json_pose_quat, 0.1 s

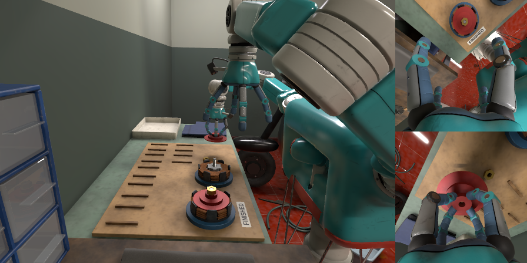R 366 -409 883, 0 0 -100, 100 -8 0, 28, tips 0 -19 122, 21 0 122, 0 23 122, -20 0 122. L 352 103 1092, 0 0 -100, 0 -100 0, 126, tips 0 73 123, 73 0 123, 0 -73 123, -73 0 123. Base. Camera 434 631 1223, 2 -95 -31, -100 -3 2
{"right": {"position": [0.366, -0.409, 0.883], "rotation": [0.001, 0.736, 0.677, -0.002], "gripper": 0.028, "thumb": [0.000, -0.019, 0.122], "index": [0.021, 0.000, 0.122], "middle": [0.000, 0.023, 0.122], "ring": [-0.020, 0.000, 0.122]}, "left": {"position": [0.352, 0.103, 1.092], "rotation": [0.000, 1.000, 0.000, -0.001], "gripper": 0.126, "thumb": [0.000, 0.073, 0.123], "index": [0.073, 0.000, 0.123], "middle": [0.000, -0.073, 0.123], "ring": [-0.073, 0.000, 0.123]}, "base": [0.000, 0.000, 0.000]}

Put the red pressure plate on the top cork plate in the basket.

{"right": {"position": [0.371, -0.356, 0.890], "rotation": [0.000, 0.736, 0.677, -0.002], "gripper": 0.013, "thumb": [0.000, 0.011, 0.100], "index": [-0.018, 0.000, 0.090], "middle": [0.000, -0.018, 0.090], "ring": [0.021, 0.000, 0.088]}}
